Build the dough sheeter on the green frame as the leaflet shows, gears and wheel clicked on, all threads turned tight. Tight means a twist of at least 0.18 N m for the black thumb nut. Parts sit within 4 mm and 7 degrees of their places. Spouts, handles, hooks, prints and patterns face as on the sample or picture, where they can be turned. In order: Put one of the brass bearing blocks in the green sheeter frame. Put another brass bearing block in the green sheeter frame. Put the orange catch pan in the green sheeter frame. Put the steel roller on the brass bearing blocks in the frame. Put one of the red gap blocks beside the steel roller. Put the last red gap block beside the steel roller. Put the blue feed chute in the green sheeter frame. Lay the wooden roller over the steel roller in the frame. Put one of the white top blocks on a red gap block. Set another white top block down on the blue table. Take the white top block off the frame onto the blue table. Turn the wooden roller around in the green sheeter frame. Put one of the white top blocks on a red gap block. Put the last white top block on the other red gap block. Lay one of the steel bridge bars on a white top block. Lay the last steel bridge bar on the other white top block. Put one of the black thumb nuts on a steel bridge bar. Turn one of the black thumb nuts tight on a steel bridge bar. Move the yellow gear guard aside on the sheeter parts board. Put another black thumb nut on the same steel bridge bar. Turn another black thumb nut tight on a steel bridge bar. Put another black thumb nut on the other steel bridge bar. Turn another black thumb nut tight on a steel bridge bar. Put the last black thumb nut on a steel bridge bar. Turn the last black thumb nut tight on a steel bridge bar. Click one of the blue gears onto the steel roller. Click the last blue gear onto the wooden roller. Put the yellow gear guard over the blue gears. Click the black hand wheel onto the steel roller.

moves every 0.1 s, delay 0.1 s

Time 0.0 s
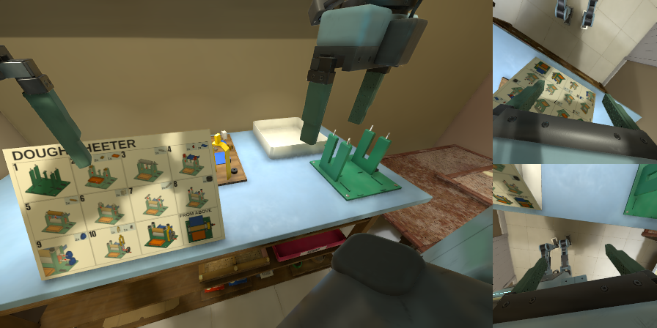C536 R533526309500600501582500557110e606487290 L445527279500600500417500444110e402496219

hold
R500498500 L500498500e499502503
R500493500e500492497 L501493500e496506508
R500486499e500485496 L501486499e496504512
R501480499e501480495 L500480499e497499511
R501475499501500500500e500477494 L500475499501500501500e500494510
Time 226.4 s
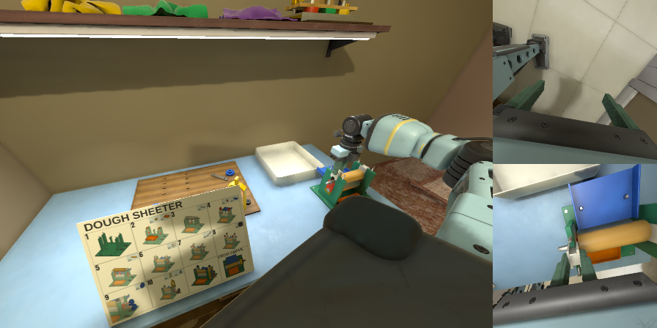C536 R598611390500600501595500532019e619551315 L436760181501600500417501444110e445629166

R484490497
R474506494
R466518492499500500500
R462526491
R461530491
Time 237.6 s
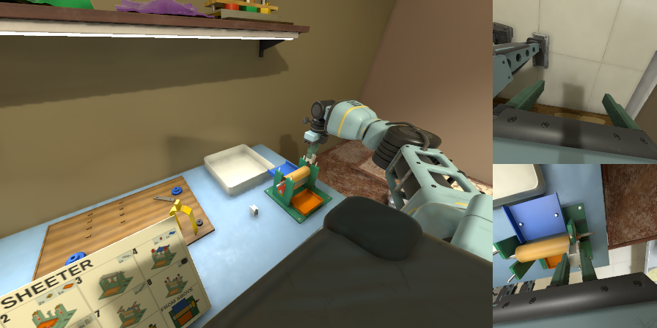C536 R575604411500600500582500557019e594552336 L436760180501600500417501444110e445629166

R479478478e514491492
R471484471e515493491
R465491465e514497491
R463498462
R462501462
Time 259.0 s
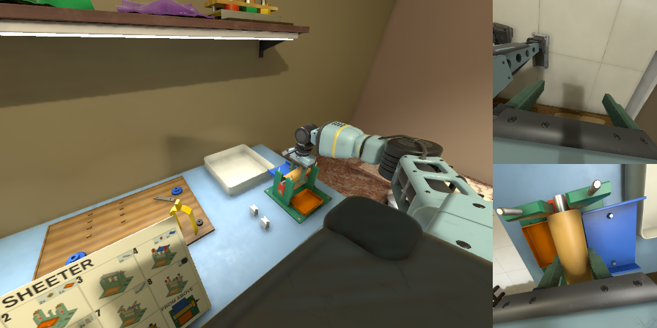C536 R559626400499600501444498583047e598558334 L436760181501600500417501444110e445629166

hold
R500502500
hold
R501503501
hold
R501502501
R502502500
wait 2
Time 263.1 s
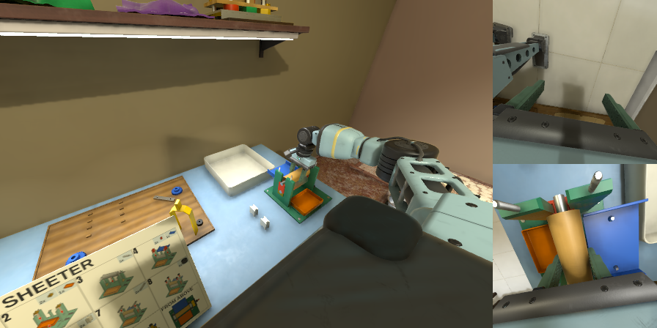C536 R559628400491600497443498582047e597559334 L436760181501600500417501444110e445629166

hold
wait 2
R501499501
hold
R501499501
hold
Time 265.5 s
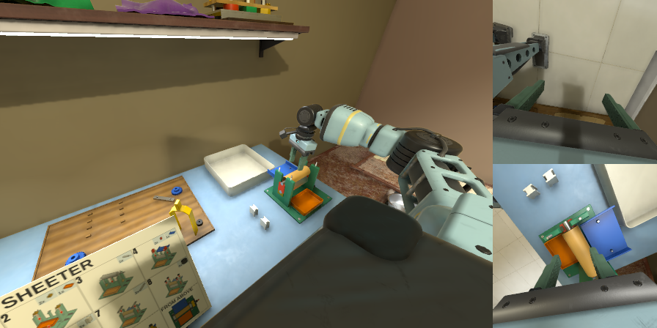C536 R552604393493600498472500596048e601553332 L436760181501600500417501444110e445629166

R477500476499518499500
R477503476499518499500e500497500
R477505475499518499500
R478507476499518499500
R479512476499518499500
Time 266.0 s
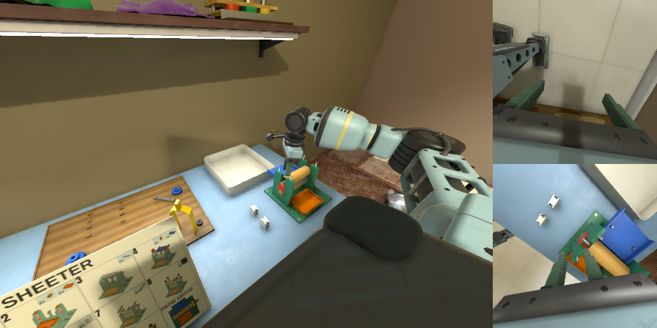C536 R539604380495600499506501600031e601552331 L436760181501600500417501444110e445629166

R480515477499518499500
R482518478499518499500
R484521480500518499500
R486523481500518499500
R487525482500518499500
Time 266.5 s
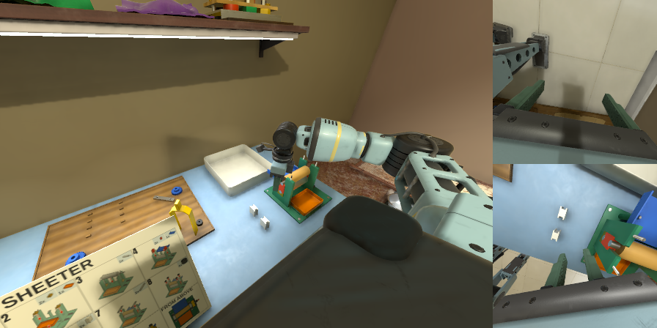C536 R529613367497600499540502592031e599555333 L436760181501600500417501444110e445629166

R488526483500518499500
R488527484500518499500
R489528485500518499500
R491527486500517500500e492507503
R493525489500516500500
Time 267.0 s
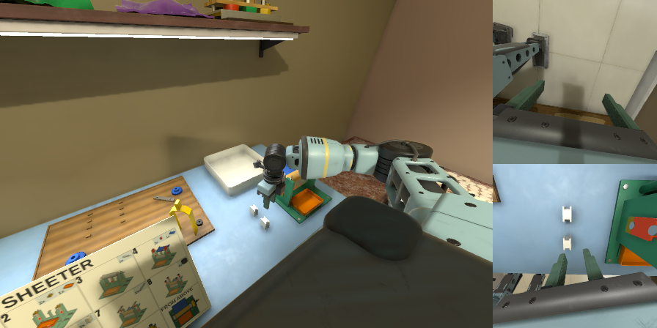C536 R522628358499600500568500573031e595561335 L436760181501600500417501444110e445629166

R495520493500513500500
R497515496500508499500
R499509498500504500500
R500505499500502500500
R500503500
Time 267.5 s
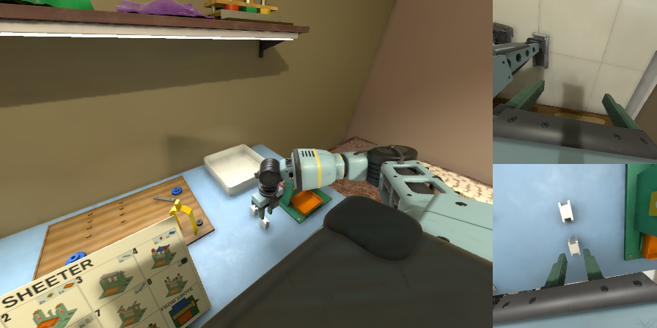C536 R520638355500600500582500558031e592564336 L436760181501600500417501444110e445630166

R500502500
R500502500
hold
hold
hold
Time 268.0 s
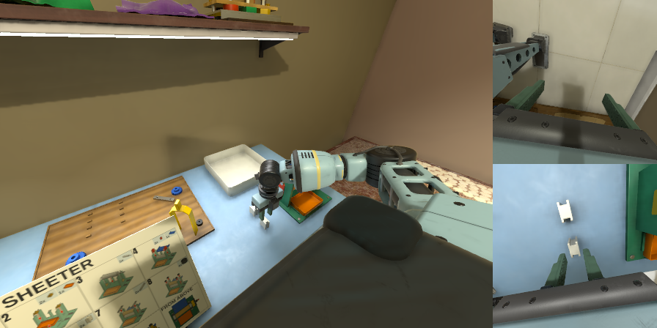C536 R520639355500600500582500557031e591565336 L436760181501600500417501444110e445630166

R499506500
R499514500500501500500
R500518500
R500517501500501500500
R500514500
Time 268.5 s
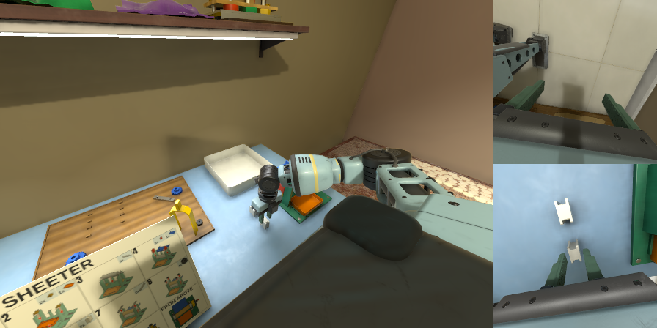C536 R519645355500600500583500557031e590567336 L436760181501600500417501444110e445630166

R500509500
R500504500
hold
R500500500
R500500500500500500483
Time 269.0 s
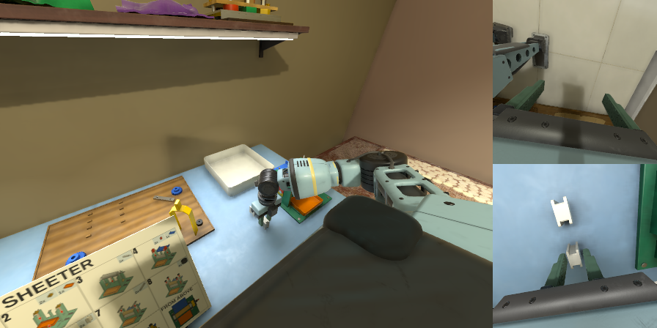C536 R519649355500600500583500556031e589568336 L436760181501600500417501444110e445630166

hold
hold
hold
hold
R500500500500500500493
hold
R500500500500500500504
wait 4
R500491500
R501481502
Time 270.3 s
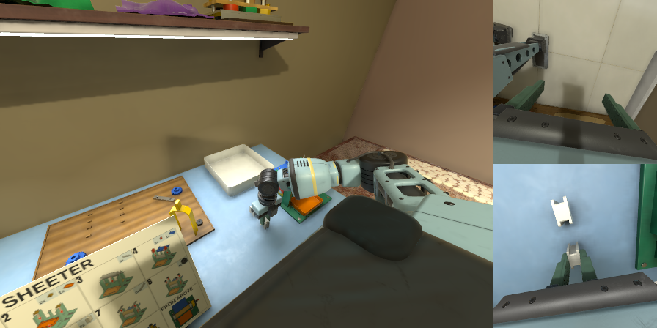C536 R519648355500600500583500556019e589568336 L436760181501600500417501444110e445630166

R504469509
R508460517500500500500
R511455523
R513455526e508481499
R513455528e505482500
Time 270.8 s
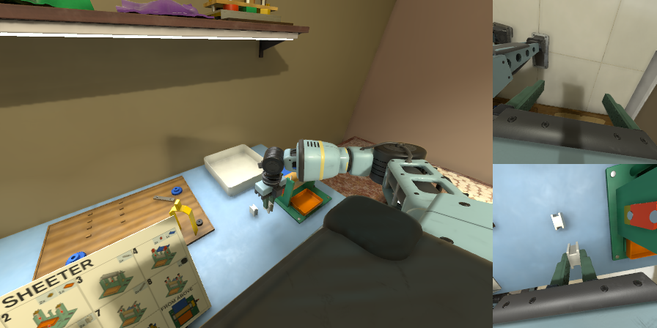C536 R523628363500600500583500556019e594562335 L436760181501600500417501444110e445630166

R513455529e503485500
R514456529
R516458529
R521463530
R527470532
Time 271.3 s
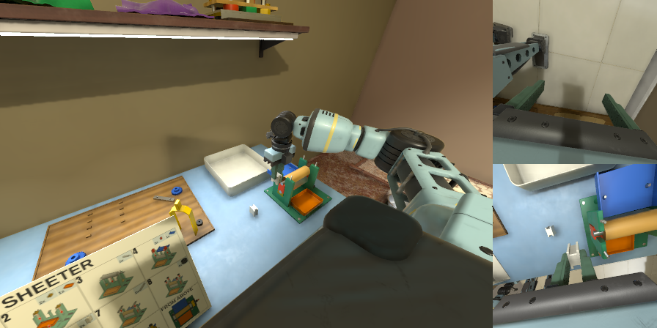C536 R533602380499600499583501556019e596553335 L436760181501600500417501444110e445629166

R535480533501499499500
R541490533
R544497532
R545500532
R545501532e500496500
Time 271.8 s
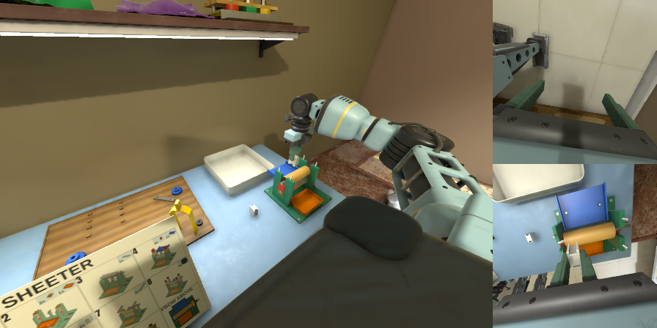C536 R553597396500600500582500557019e597551334 L436760181501600500417501444110e445629166

R544503531
R540507528
R534512524
R522514516
R510514508
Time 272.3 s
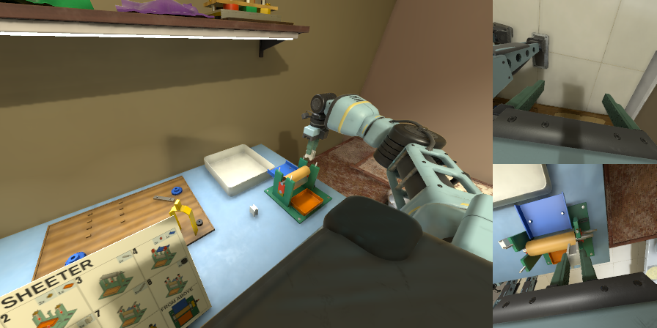C536 R574600410499600500582501557019e594551336 L436760180501600500417501444110e445629166

R503510503
R501507500
hold
R499502500
hold
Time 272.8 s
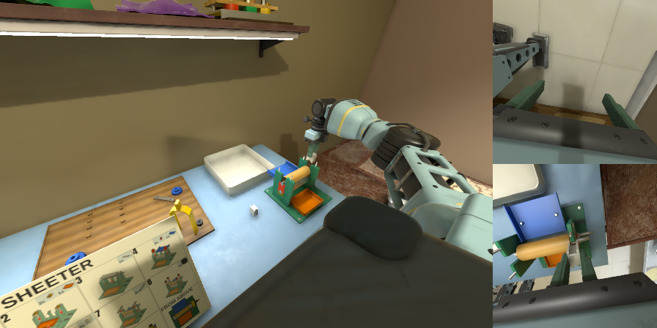C536 R576604411500600500582500557019e593552336 L436760181501600500417501444110e445629166

hold
R500500500
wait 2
R500501500
R500504500500500501500
R501505500
R501506500
R500506500
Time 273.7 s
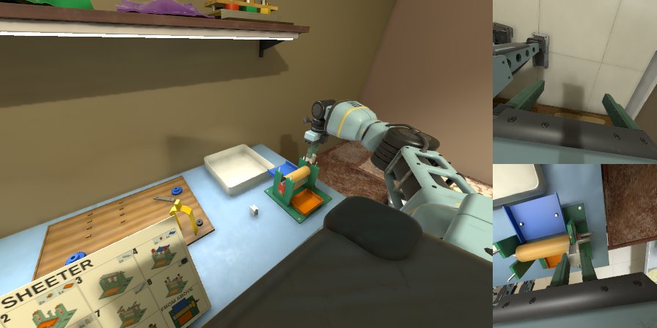C536 R576606411499600500582501557019e594553336 L436760180501600500417501444110e445629166

R499505500
R500505500
R500506500
R500506500
R500505500
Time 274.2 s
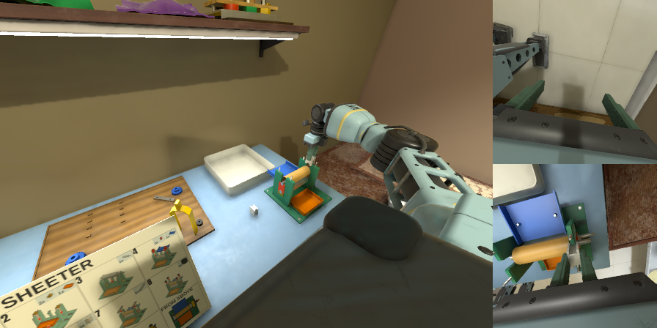C536 R576609411499600500582501557019e593554336 L436760181501600500417501444110e445629166

R500505500
R500506500
R500506500
R500506500
R500505500
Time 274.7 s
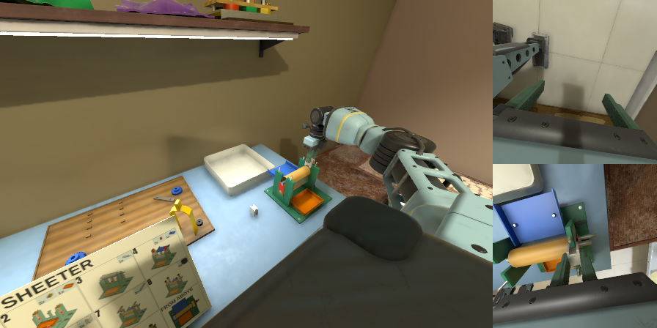C536 R576612411499600500582501557019e593555336 L436760181501600500417501444110e445629166

R500505500
R499506500
R499506500
R500505500
R500505500
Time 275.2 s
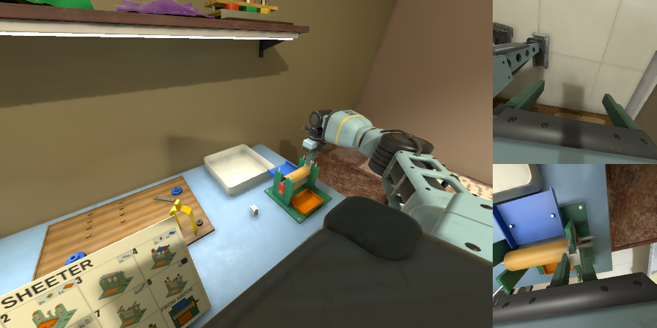C536 R576615411499600500582500557019e593556336 L436760180501600500417501444110e445629166

R500506500
R500506500
R500504500
hold
hold
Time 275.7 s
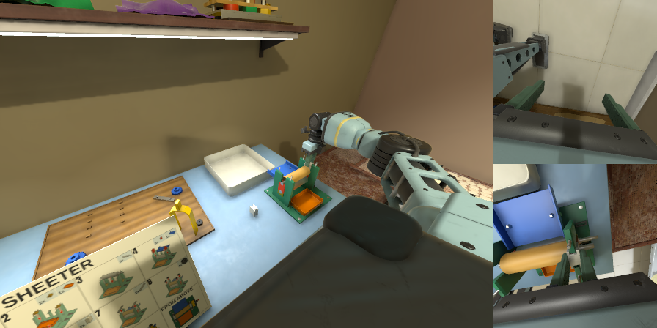C536 R576618412499600500582500557019e593557337 L436760181501600500417501444110e445629166

R500500501
hold
hold
hold
hold
R500501500500500500510
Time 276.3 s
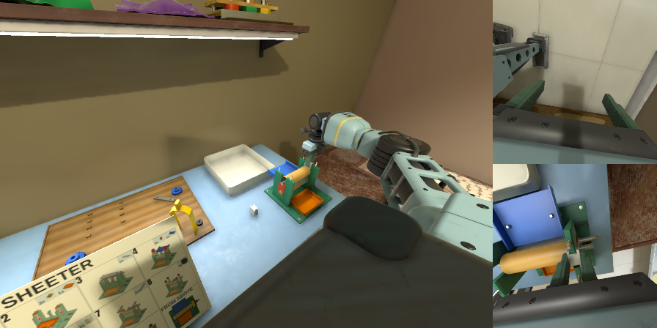C536 R576618412499600500582501557019e592557336 L436760181501600500417501444110e445629166

R500501500500500500509
hold
hold
R500496500
R500489500
R496483496
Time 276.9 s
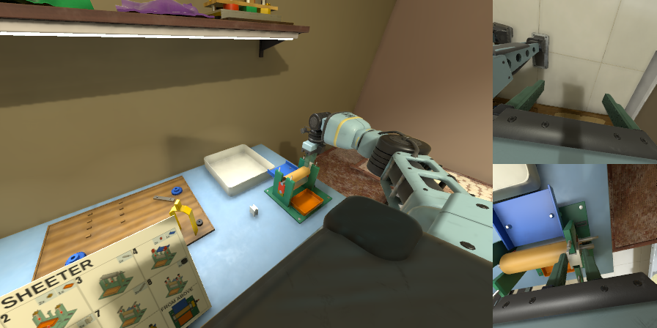C536 R576617411499600500582501557028e592557336 L436760180501600500417501444110e445629166

R490480489
R481484480
R471493472
R463500467500500500503
R459502468
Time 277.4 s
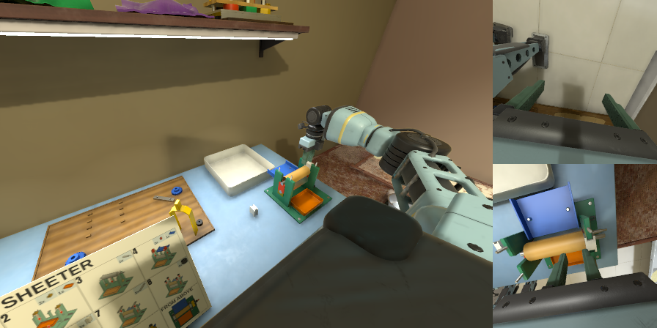C536 R568609404500600500582500557028e599555333 L436760181501600500417501444110e445629166

R457502471
R455501473e494499504
R454500474
R454500474
R455503475
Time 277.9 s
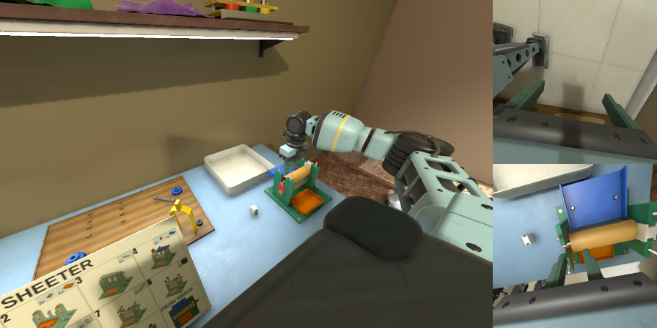C536 R544610388500600501582500557031e599555333 L436760181501600500417501444110e445629166

R456507476
R458513478
R461520480e478507510
R466527484
R473534488
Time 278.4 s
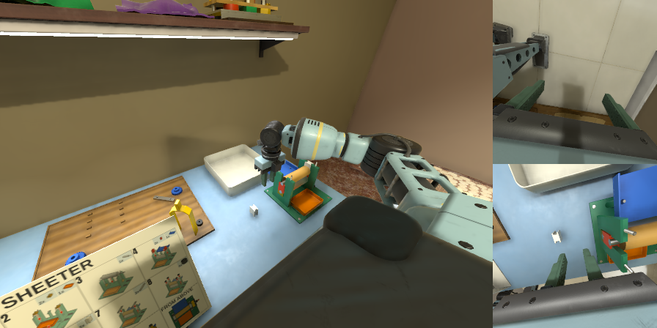C536 R520615375500600501582500557031e588558338 L437760181501600500417501444110e445629166

R480538491
R485538493499499500500
R489532495
R494522498500500501500
R497513499
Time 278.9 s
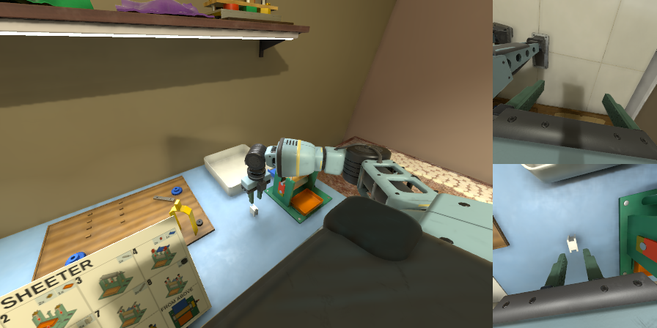C536 R510634370500600499582500558031e579567340 L437760180501600500417501444110e445629165

R500507500
R500505500
hold
R500501500
hold
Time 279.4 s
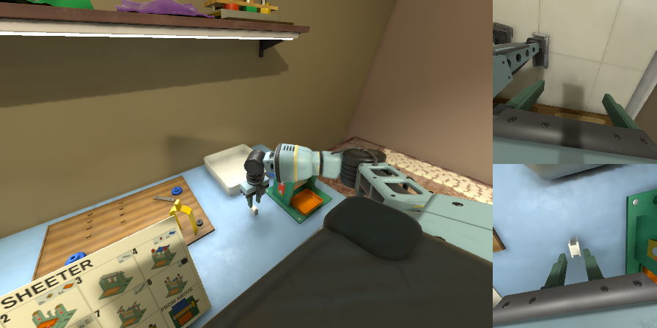C536 R509639370499600500582501557031e578569340 L436760180501600500417501444110e445629166

hold
hold
R500506500
R500513500500501499500
R500517500
R500517500e496503500
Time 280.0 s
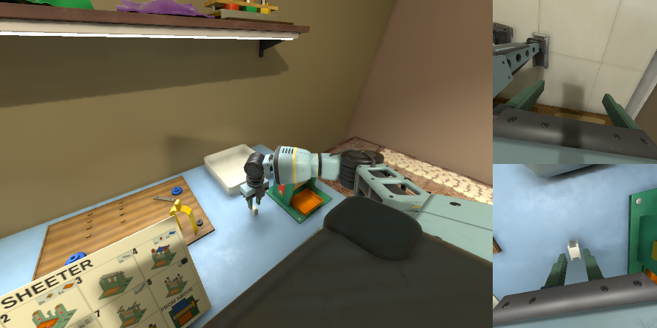C536 R509643370500600500582500557031e577570340 L437760180501600500417501444110e445629166

R500514500
R500508500
hold
R500501500
R500500501500500500483
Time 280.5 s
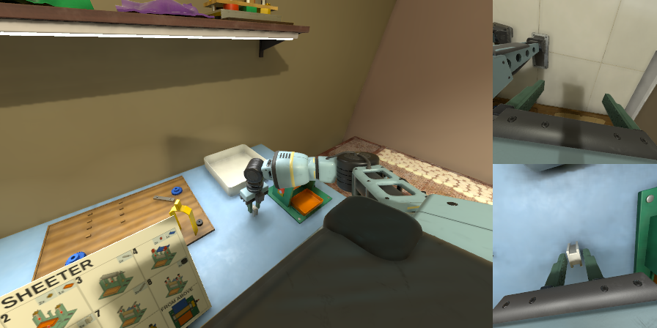C536 R509648370500600500582500557031e576572340 L436760181501600500417501444110e445629166

hold
hold
hold
hold
R500500500501500500493
R500500500501500500504
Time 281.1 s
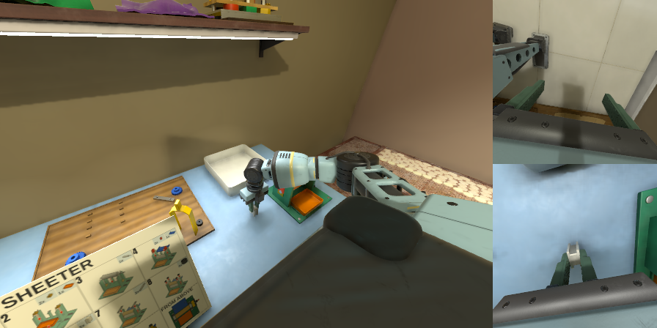C536 R509648371500600500582500557019e576572340 L436760181501600500417501444110e445629166

R500500499500500500500
hold
R500500500
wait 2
R501491501
R502481502
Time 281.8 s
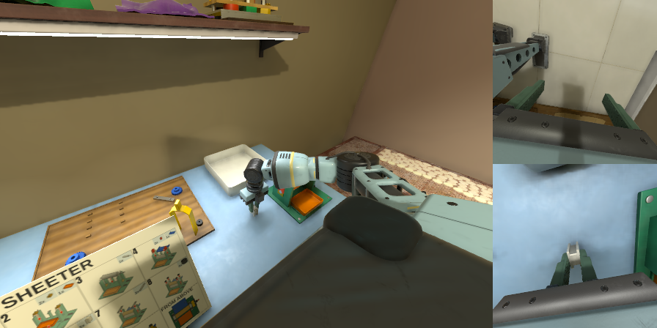C536 R509648370500600500582500557019e576572340 L436760180501600500417501444110e445629166

R508469505
R515461507
R520455511
R524455513
R526456514
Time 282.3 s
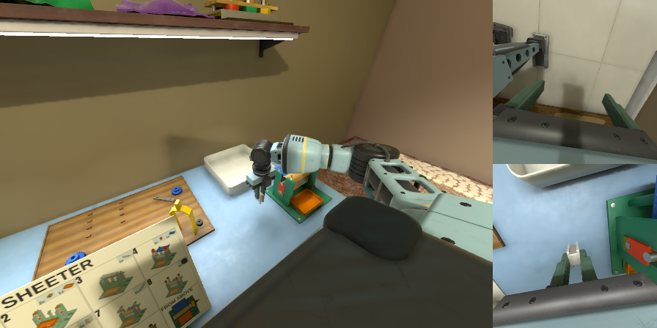C536 R516628374500600500582500557019e583564340 L436760181501600500417501444110e445629166

R527457515
R528457516e515481495
R529458516
R529462516
R529470516
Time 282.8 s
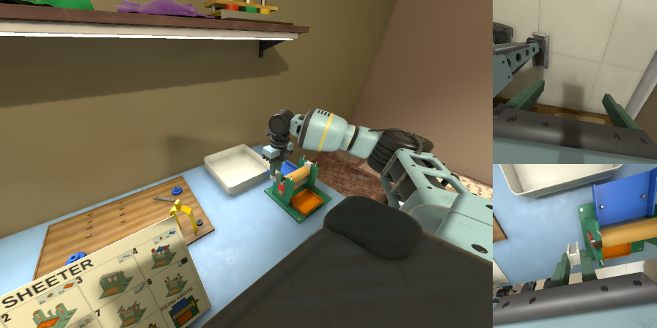C536 R532604383500600500582500557019e592555337 L436760181501600500417501444110e445630166

R525486514
R519503510
R511512506
R504513502
R501511500
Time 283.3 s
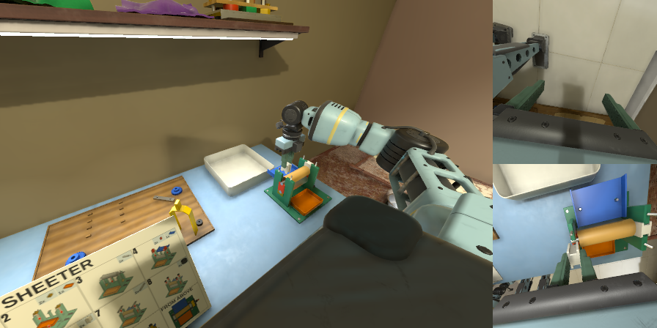C536 R542602388500600500582500557019e596553334 L436760181501600500417501444110e445630166

R500506500
R500503500
R499502500
hold
hold
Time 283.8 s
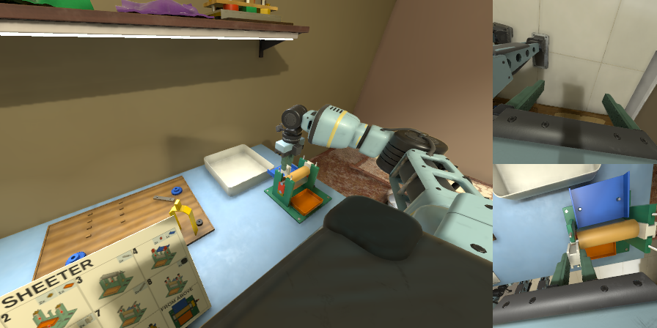C536 R542604388500600500582500557019e597554334 L436760181501600500417501444110e445629166

hold
R500502500
R500504499
R499505499
R500505500
R500505500
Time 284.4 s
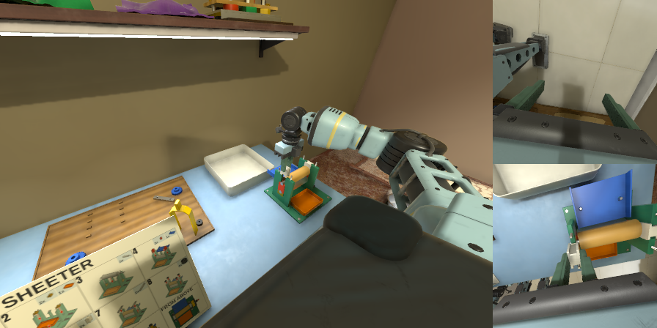C536 R542606388500600500582500557019e597555334 L436760181501600500417501444110e445630166

R500505500500500501500
R500506500
R500506500
R500506500
R499505500
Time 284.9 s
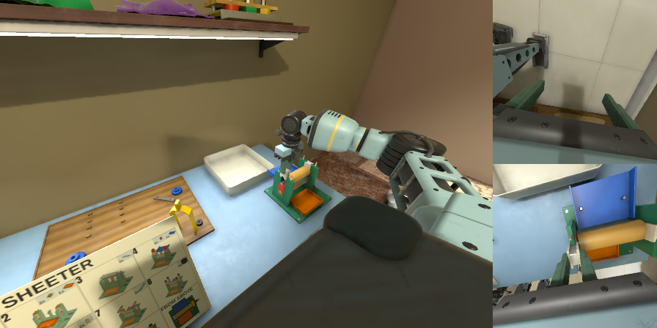C536 R542609388499600500582501557019e597556334 L436760181501600500417501444110e445629166

R499505500
R500506500
R500506500
R500505500
R500505500
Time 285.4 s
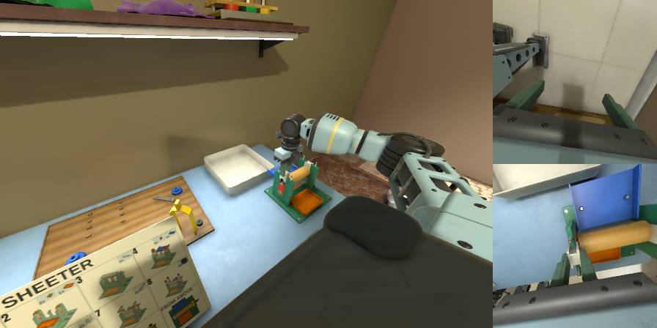C536 R542612388499600500582501557019e597556334 L436760181501600500417501444110e445629166

R499506500
R499506500
R499506499
R500505499
R500505500
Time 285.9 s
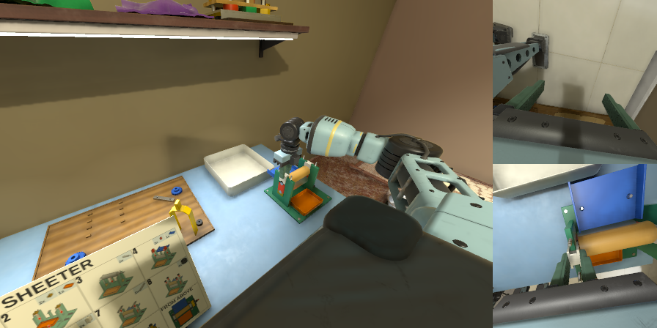C536 R542616388500600500582500557019e597558334 L436760181501600500417501444110e445629166

R499506500
R499506499
R499506499
hold
R500500500500500500500
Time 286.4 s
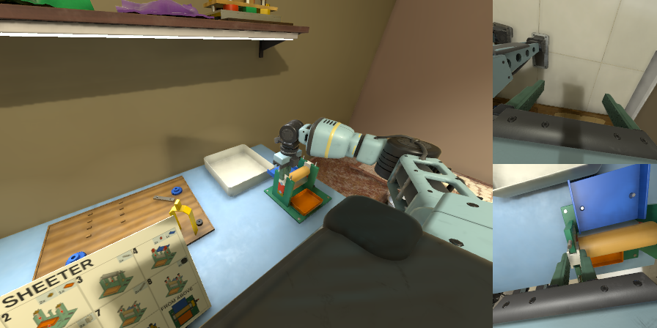C536 R542617388500600500582500557019e596558334 L436760181501600500417501444110e445630167

hold
hold
hold
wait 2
R499500500500500500510
R499500500500500500509
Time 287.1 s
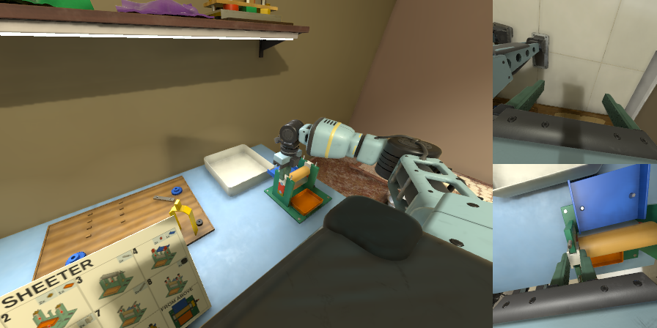C536 R542617388500600501582500557019e597558334 L436760181501600500417501444110e445629166

hold
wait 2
R501496500
R501490500
R501480503
R503472507
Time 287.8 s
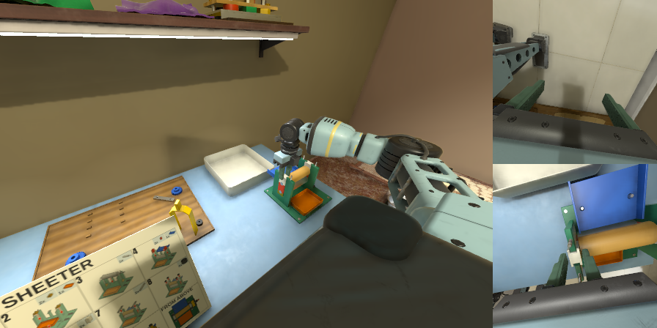C536 R542615388500600501582500557028e597558334 L436760181501600500417501444110e445629166

R508472517
R513478528499500500500
R515488533
R515497532
R511504523
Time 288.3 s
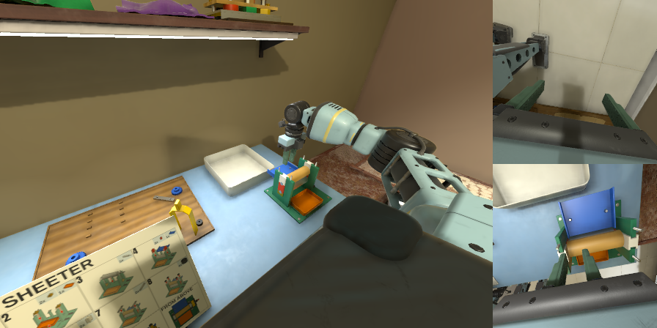C536 R547603399499600499582501557028e592555337 L436760181501600500417501444110e445630166

R505508512
R502508504501501499500
hold
hold
hold
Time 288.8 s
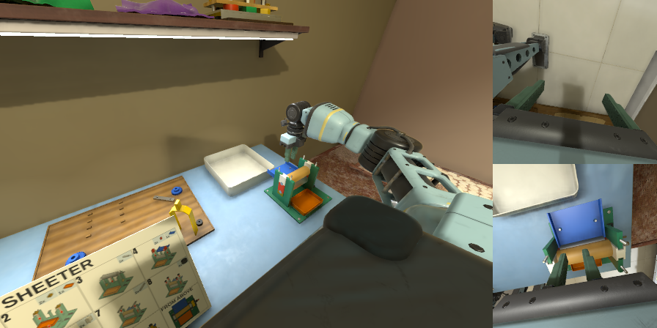C536 R550606405500600500583500556028e588556339 L436760181501600500417501444110e445629166

B500500504
B501500513
B502500524
B503500535
B504499545
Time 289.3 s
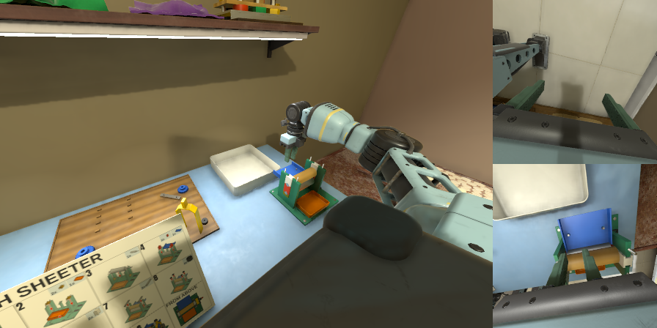C536 R550606405500600500583500556028e590556338 L436760181501600500417501444110e444630167

B505499555
B505500563
B506500569
B506500573
B506500575
